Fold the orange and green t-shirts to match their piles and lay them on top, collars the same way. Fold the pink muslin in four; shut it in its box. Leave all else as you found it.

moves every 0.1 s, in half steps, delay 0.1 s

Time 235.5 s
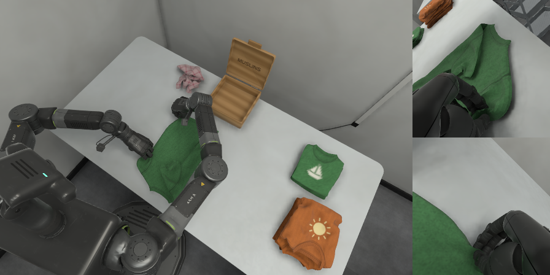C566 R473762394499600501413499549000t516547620i521559625m504556624r488554622l472556609e507707308 L433762345500600500414500551000t516456621i521441625m505441624r487444622l472442609e336707361

Rt502519491i499482493r500499500l500499500
R505508497r500499500l500499500 Lt502479490i499517494r500501500l500501500
Rr500499500
Rt502519490i499481493m500493497r500499500l500499500 Lm500507497
Rr500499500l500499500 Lt502478489i499517493m500508497r500501500l500501500
R505504497 L500500498
R505500497498500498500t503520490m501492497r500499500l500499500 L500494498i498518493r500501500
R505496497i499481492 L501490496r500501500
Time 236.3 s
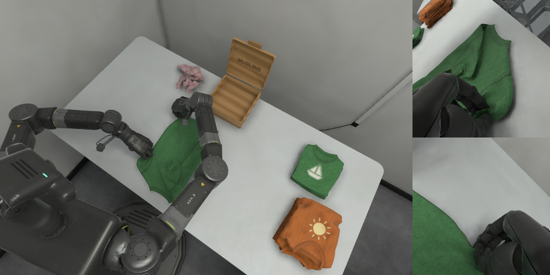C566 R474762393500600501413499549000t516547620i521559626m504556624r488552622l472554609e507707308 L433762345500600500414500551000t517456621i522441625m504441625r487446622l472444609e337707361

R505490497498500498500 L503484497500502502500t502477489l500501500
R506484493i499480492r500499500l500499500 L508478494r500501500
R508482492 L515474489i500519492
R510482492t503521489 L518472486t503477488m501509496r500501500
R510482494 L519472488l500501500
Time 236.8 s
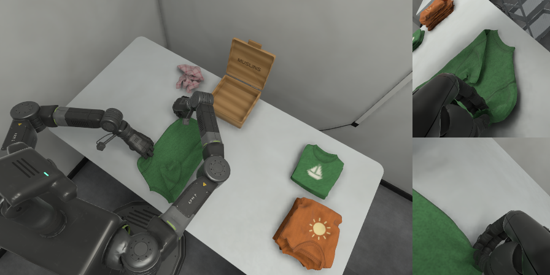C566 R476759392501600500413501549000t516547621i520559626m504555625r488551622l472553609e509705307 L435756344499600500414499551000t516455622i522441626m504441625r487447622l472445609e339705362

R512484492 L524476487
R515488489m501492496 L529482482
R517490488 L534486479
R517492488 L534486479
R517496488 L533494481
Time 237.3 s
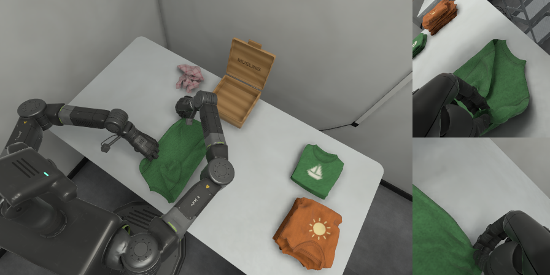C566 R480757390501600500413501549000t516547621i520559626m505555625r488551622l472553609e512704305 L443752339499600500414499551000t517455622i522441626m505441625r487448622l472446609e347704364

R515502487 L531502480
R517504488 L532508478
R517506488 L532510478e534504502
R514506491 L527512481
R510508492 L519514488
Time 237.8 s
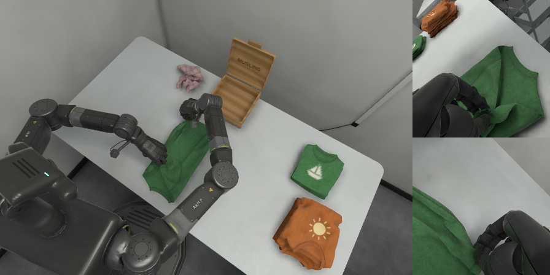C566 R484758388501600500413501549000t516547621i520559626m505555625r488551622l472553609e515705302 L451754335499600500414499551000t517455622i522441626m505441625r487448622l472446609e356705364

R508508494 L514516491
R508508494 L512514491
R505506495 L508508492
hold
L500500498
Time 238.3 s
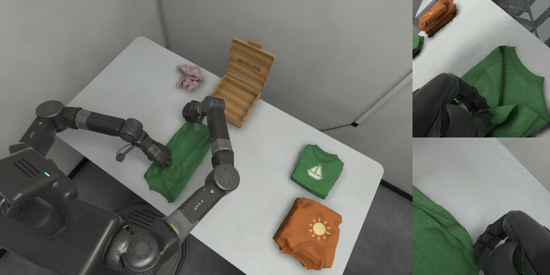C566 R486760387501600500413501549000t516547621i520559626m505555625r488551622l472553609e516706301 L454757333499600500414499551000t517455622i522441626m505441625r487448622l472446609e359707364

hold
hold
R503492497 L505494495
R508488494 L512488491500500498500
R510486492 L515486489
R508488492 L515488489500498498500
